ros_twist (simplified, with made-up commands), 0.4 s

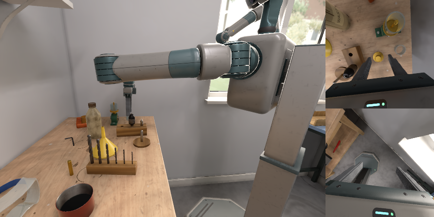R 369 -242 324, 0 0 -100, 0 -100 0, 128. L 635 330 93, 2 2 -100, 80 -60 0, 64. Base. Camera -157 773 407, 70 -65 -30, -67 -74 4

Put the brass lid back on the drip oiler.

right_twist: {linear: {x: 0.000, y: 0.000, z: 0.000}, angular: {x: 0.00, y: 0.00, z: 0.00}}
right_gripper: {position: 0.128}
left_twist: {linear: {x: -0.021, y: -0.011, z: -0.046}, angular: {x: -0.02, y: 0.02, z: 0.23}}
left_gripper: {position: 0.064}
cmd_vel: {linear: {x: 0.000, y: 0.000}, angular: {z: 0.000}}
